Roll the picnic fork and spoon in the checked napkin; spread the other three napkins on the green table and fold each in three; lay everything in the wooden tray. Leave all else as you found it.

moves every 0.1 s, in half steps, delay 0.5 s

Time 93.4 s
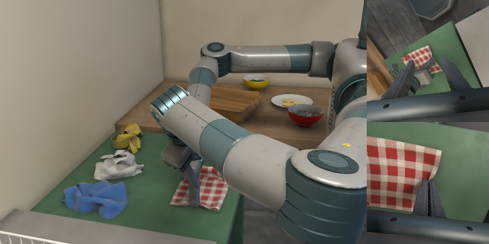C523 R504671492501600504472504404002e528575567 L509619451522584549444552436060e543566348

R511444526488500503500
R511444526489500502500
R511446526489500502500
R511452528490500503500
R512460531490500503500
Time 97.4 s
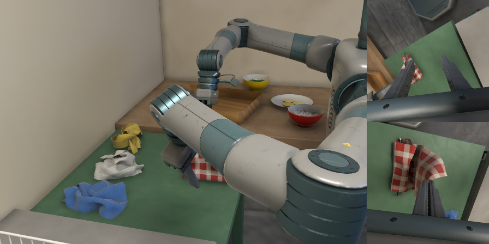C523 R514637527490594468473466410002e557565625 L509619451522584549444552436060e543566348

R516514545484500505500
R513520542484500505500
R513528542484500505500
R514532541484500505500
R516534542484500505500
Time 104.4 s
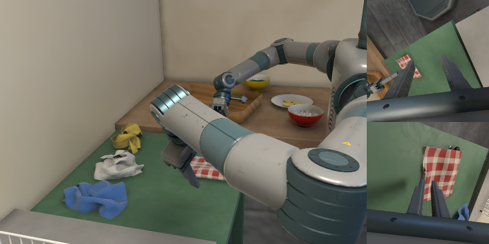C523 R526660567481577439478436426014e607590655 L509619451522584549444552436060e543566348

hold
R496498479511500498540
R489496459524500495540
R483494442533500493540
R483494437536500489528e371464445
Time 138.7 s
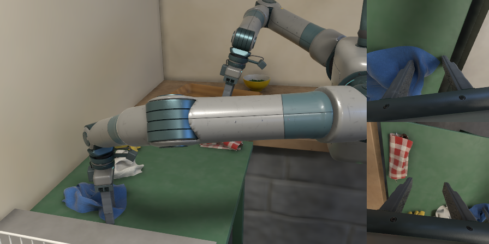C523 R533626567473596499474492404069e587550644 L441672482500600502511502401063e495571423

L501492498500500500490
L502486497
L502480497
L504478495
L502476497
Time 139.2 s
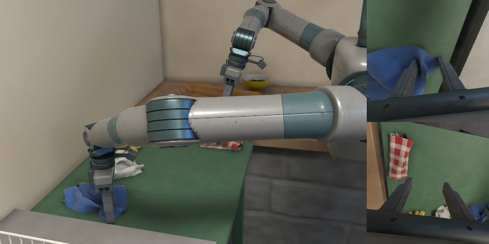C523 R533626567473596499474492404069e587550644 L441672482500600502511502401043e495571422

L502476497
L502482497500500500503
hold
hold
hold
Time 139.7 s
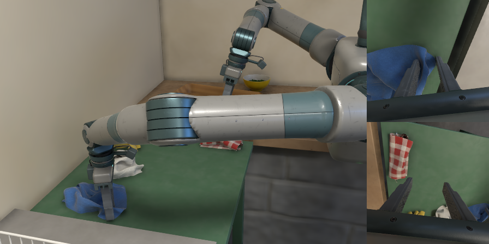C523 R533626567473596499474492404069e587550644 L441669481500600502511502401038e495569421

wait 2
L502498491500500500497
L502498484e502500494
L502500481e501500496
L501502488
hold
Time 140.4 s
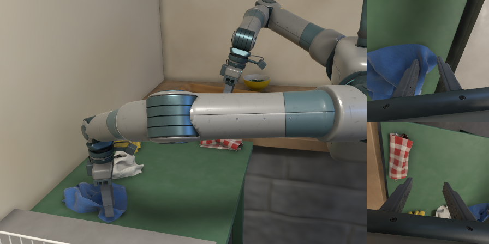C523 R533626568473596499474492404069e587550644 L441667481500600502511502401041e495568421

hold
hold
L503488500
L503478500
L503468500
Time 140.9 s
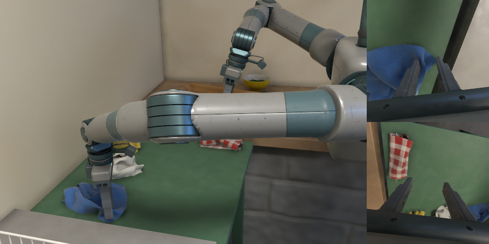C523 R533626567473596499474492404069e587550644 L441667479500600502511502401038e495568419

L503466500
L501476496
L498486493
L494494488
L493498490
L494506491
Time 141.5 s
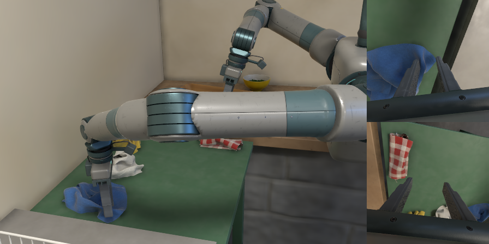C523 R533626567473596499474492404069e587550644 L441665479500600502511502401038e495567419

L499514494
L501520498
L503522500
L503522500
L501522498
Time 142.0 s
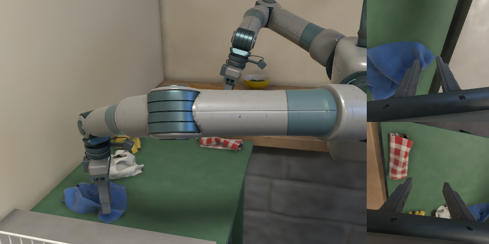C523 R533626567473596499474492404069e587550644 L440662478500600502511502401038e496566418

L501522498
L503522500
L503522500
L503520500
hold
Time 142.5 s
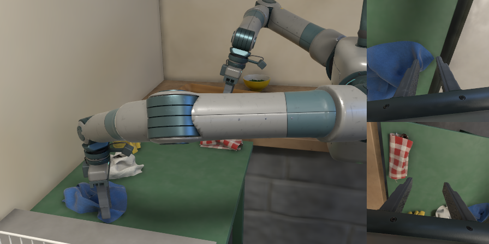C523 R533626567473596499474492404069e587550644 L439666477500600502511502401038e495568419

hold
L501500498
hold
hold
L503500500
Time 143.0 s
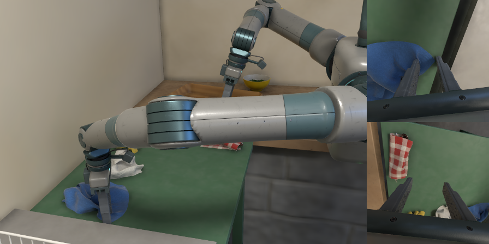C523 R533626567473596499474492404069e587550644 L439671477500600502511502401038e495571419

L503502500
L503504500
L503506500
L501506498
hold
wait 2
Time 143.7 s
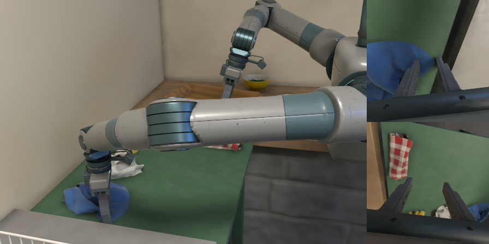C523 R533626567473596499474492404069e587550644 L439672477500600502511502401038e495572420

hold
hold
L504504498500500500462
hold
hold
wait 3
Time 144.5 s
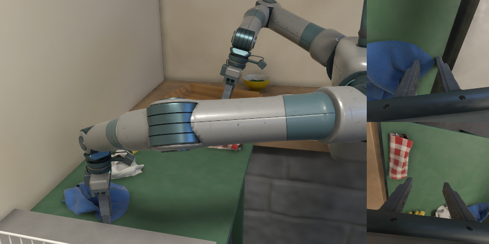C523 R533626567473596499474492404069e587550644 L439672477500600502511502401038e495572419

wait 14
R503498500500504497500 L506486499497498500500
R504498501498508493500 L509468502
R506498502497512490500 L511450506496498499500
R509498502497512490500 L511440508
R509500502497512490500 L513436510498498499500
R509500502498512489500 L513438510498496499500
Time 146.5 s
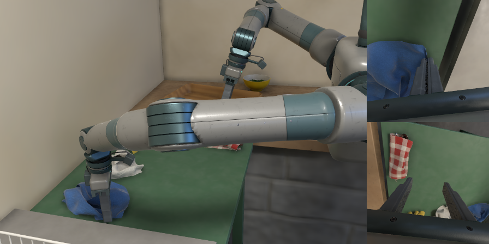C523 R533626568473596499474492404069e587550644 L440672478500600502512502401002e495572419

R506500502498512489500 L513434510498496499500
R507498500498514489500 L516430509498496499500
R508498499494518485500 L519416512500492497500e506452509
R511496496489524482500 L523404512500486493500
R510496493486528479500 L528392513502482491500
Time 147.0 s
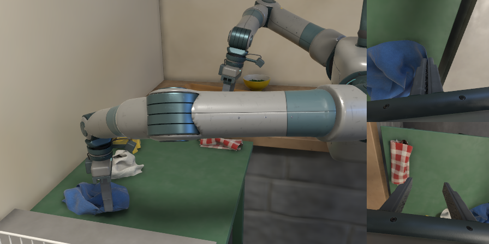C523 R534626568479598499466492406069e586549644 L441662479500600500513500401002e495566419

R509496492485530476500 L529386514503480490500
R509496492485530476500 L529382514503480490500
R508496489485530476500 L529380514503480490500
R510494490485532476500e496506499 L529378514503480490500e513446512
R510494490485532476500e497506500 L531380516503480490500e515446514
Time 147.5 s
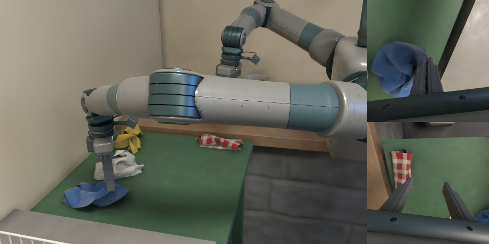C523 R535626568490599497453492412069e585549643 L444646482502600500519500402002e497557419

R510494490485530476500 L531380516503480490500e517446518
R508494489485530476500 L531380516503480490500
R507494490485530476500 L534384515502480491500
R507494490484530478500 L536388515502480491500
R507496490479530482500 L546398515504480491500
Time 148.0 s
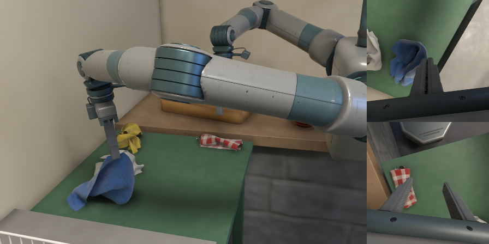C523 R536625566507599486432494427069e584551643 L451618485509599503535500406002e501543419

R506496489475530486500 L554406515507478490500
R506498489473530490500 L562414514507476490500
R507498488472530491500 L566420515507476490500e526460482
R506498489472528491500 L569422515507476490500
R506498489472528491500 L569424515510476490500
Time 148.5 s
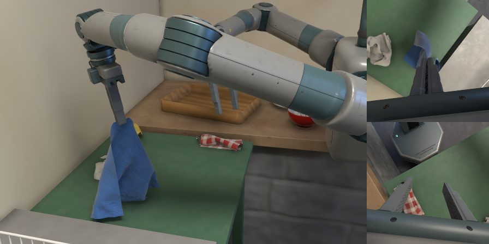C523 R538624564518595473418499442069e584553644 L456597488515599507547499412002e504534420

R503498490472528491500e543530523 L569424515510474490500
R503500490470530490500 L569424515508474489500
R503498490470530490500 L569424515507476490500
R504498491472530491500 L569424515507476490500e529464482
R504498491472528491500 L569430515507476490500e530464477
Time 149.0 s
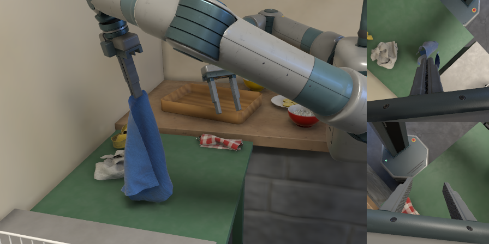C523 R539624562517585450407497464069e593562650 L471578492519597516563500422002e511524415

R504496491472528491500 L570436513509474492500e529468474
R503496490471528496500 L572450511509476492500e528476469
R501496488473526500500 L571460509510476493500e529480464
R501496488473524502500 L571472509509476494500
R501496488475524504500 L572480507509476494500
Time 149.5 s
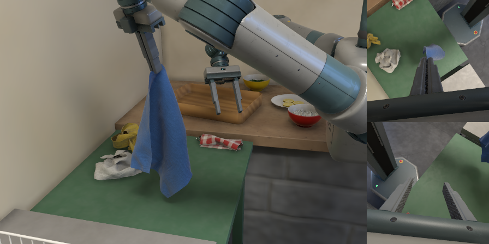C523 R539624561509571430401498485069e604568655 L485562496522594525576500435002e517516410

R502496487475524504500 L574484508509476494500
R501496488473524502500 L572486507509476494500
R501496488473524502500 L572486507509476494500
R502494491473524502500 L572486507509476494500e538484463
R503494490474522505500 L572486507508478496500
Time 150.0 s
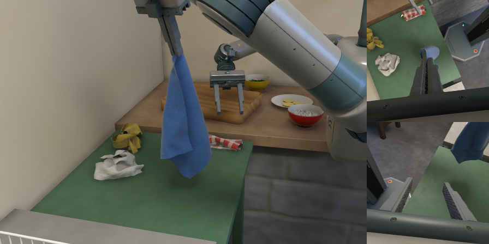C523 R539624559496555417400498504069e615575658 L499554499520592535586500449002e524511401

R503494490475522504500 L571488506508478496500
R503496492482516504500 L550490503
L527494500504492498500
hold
hold
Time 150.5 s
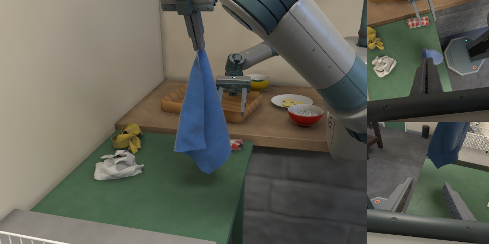C523 R539623557481540410402499520069e623580659 L513552501517589543593500464002e530509394

hold
hold
hold
R502498497
L502498497
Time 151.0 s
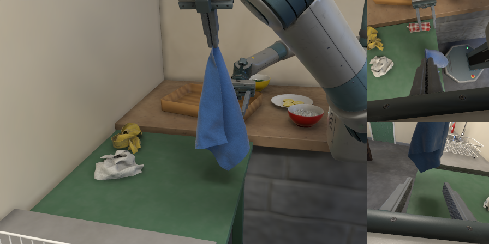C523 R539623556473531409404499528069e629584659 L520551502515587547596499471002e535507390

R501498496 L502498497
hold
hold
hold
hold
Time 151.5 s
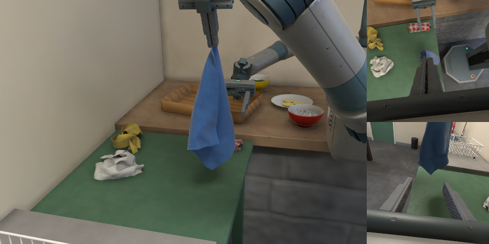C523 R539623556473531409404499528069e629584659 L520551502515587547596499471002e535507390

hold
hold
hold
hold
hold
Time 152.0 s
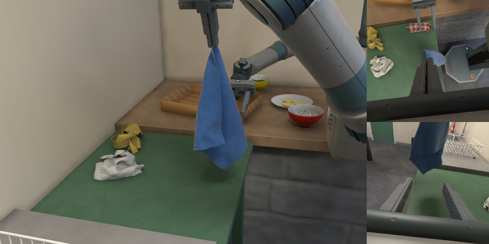C523 R539623556473531409404499528069e629584659 L520551502515587547596499471002e536507390

hold
hold
hold
hold
hold
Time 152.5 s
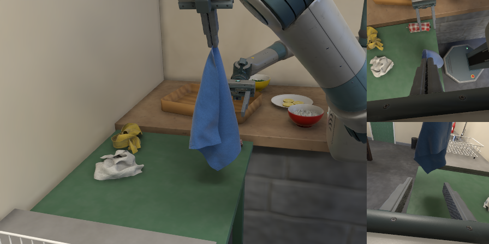C523 R539623556473531409404499528069e629584659 L520551502515587547596499471002e536507390

hold
hold
hold
hold
hold
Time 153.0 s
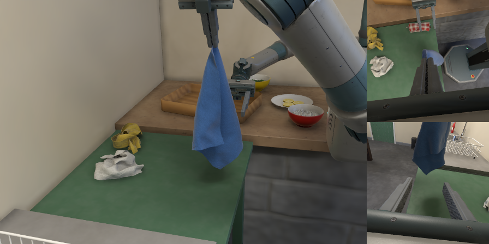C523 R539623556473531409404499528069e629584659 L520551502515587547596499471002e536507390

hold
hold
hold
hold
hold
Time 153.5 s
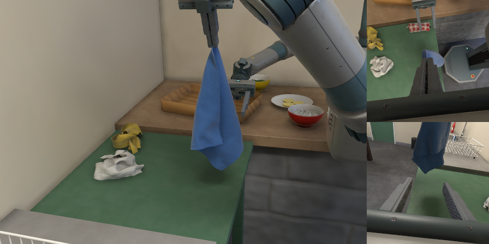C523 R539623556473531409404499528069e629584659 L520551502515587547596499471002e536507390

hold
hold
hold
hold
hold
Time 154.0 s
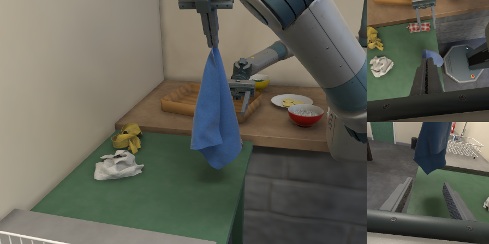C523 R539623556473531409404499528069e629584659 L520551502515587547596499471002e536507390

hold
hold
hold
hold
hold
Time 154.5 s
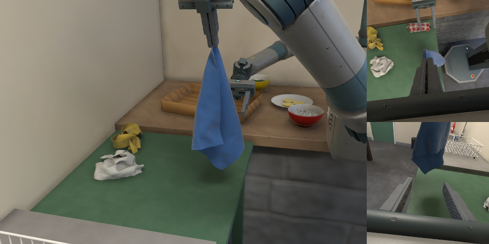C523 R539623556473531409404499528069e629584659 L520551502515587547596499471002e536507390

hold
hold
hold
hold
hold
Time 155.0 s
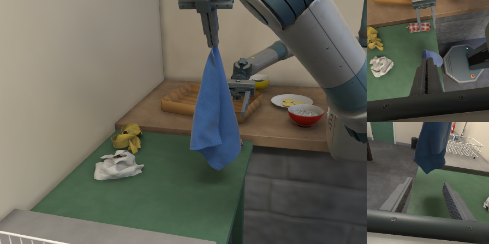C523 R539623556473531409404499528069e629584659 L520551502515587547596499471002e536507390

hold
hold
hold
hold
hold
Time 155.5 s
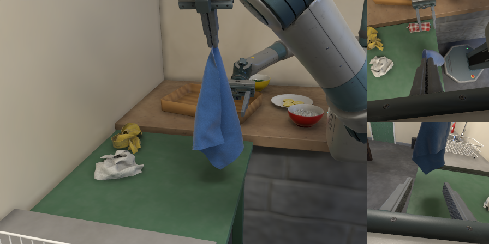C523 R539623556473531409404499528069e629584659 L520551502515587547596499471002e536507390

hold
hold
hold
hold
hold
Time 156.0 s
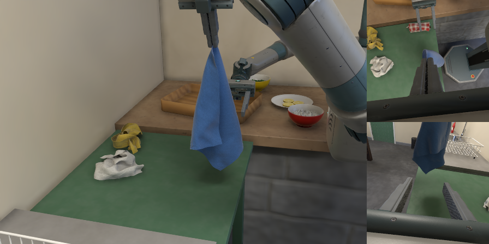C523 R539623556473531409404499528069e629584659 L520551502515587547596499471002e536507390

hold
hold
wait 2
R496502495497500500486 L500498497500510500500
R490504490494500501500 L500498497500520500500
R486506489492500501500 L497498498500530500500
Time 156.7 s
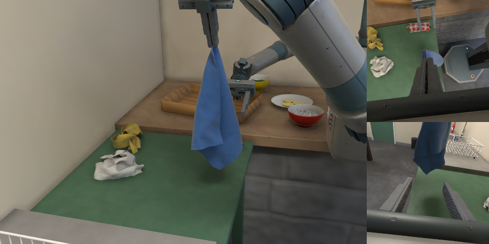C523 R539623556473531409404499528069e629584659 L520551502515587547596499471002e536507390

R484508488490500503500 L497498498500532500500
R484508488490500503500 L495498496501534498500e470514527
R485508486490500503500 L497496498501534498500
R485506486490500503500 L497496498500534500500
R484506488492500504500 L497498498500534500500
R484506488492500504500 L497498498500534500500
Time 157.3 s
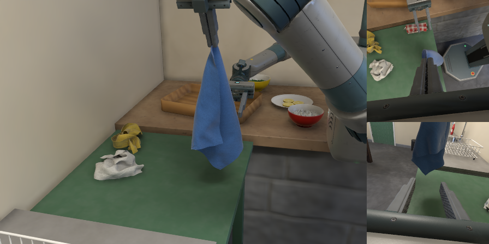C523 R538624555473528408404500528055e627586659 L520550501520587545592499461002e531509392

R484508488492500504500 L497498498500534500500
R484506488490500503500 L498498496500532500500
R484508488490500503500 L496496495500532500500
R487506488490500503500 L496498495500534500500
R485506486490502503500 L495496496500534500500e477508540
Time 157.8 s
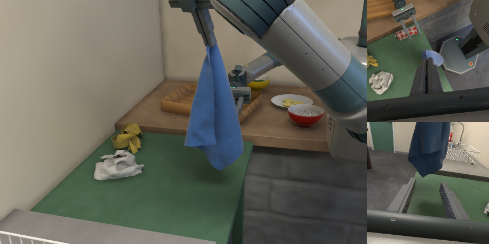C523 R534625553472521406404500528055e623590658 L519550501530587540581499441002e527511397

R484508488490502503500 L495498496500534500500
R484508488490500503500 L495496496500534500500
R486506489492500504500 L496498495500534500500
R484506488492500504500 L494498495500532500500
R485506486490500503500 L494498495500532500500
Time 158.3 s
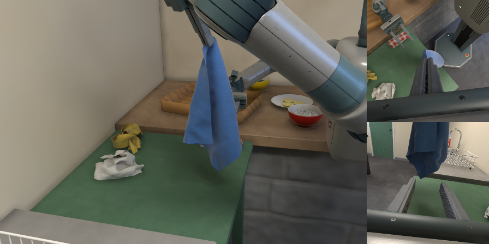C523 R531627550472515405404500528055e619595657 L517550501538587531564499424002e521514403

R485506486492500501500 L494498495500532500500
R492506491494500501500 L496498495500524500500
Le494502518
hold
hold
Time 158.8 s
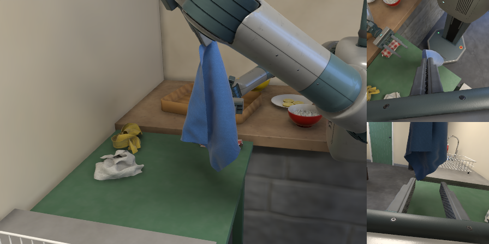C523 R527629548472507404404499528055e615602655 L516550501546587520542499409002e516516413

hold
hold
R500498497
hold
R498498496 L501500498
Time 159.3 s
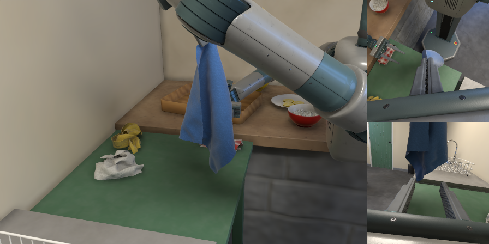C523 R525630547472504404404500528055e614604654 L515550501548587514530499405002e515517416

hold
L500500497
hold
hold
hold
